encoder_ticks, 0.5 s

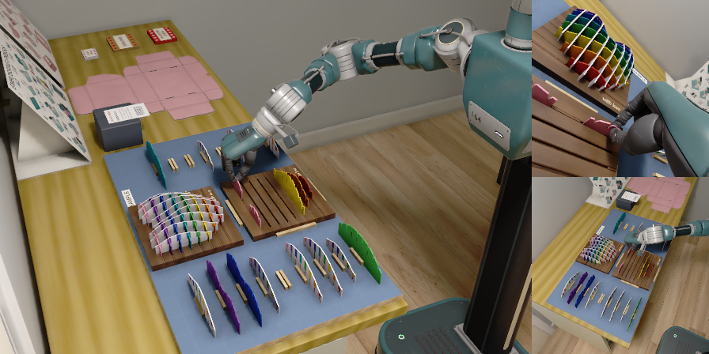R joints 46 57 -52 108 32 -71 48, 585 -260 69, 10 -13 -99, 99 -6 10, 0, tips 15 39 124, 17 51 125, 6 45 62, -10 42 56, -22 41 51. Torso joints 658. Camera 956 889 947, -29 -75 -59, -93 37 -1
2574,2696,1452,3279,2413,1240,2596,0,15,39,124,17,51,125,6,45,62,-10,42,56,-22,41,51,658

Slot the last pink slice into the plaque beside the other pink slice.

2556,2702,1464,3269,2438,1280,2605,0,16,47,121,18,44,123,6,45,62,-10,42,56,-21,41,52,658
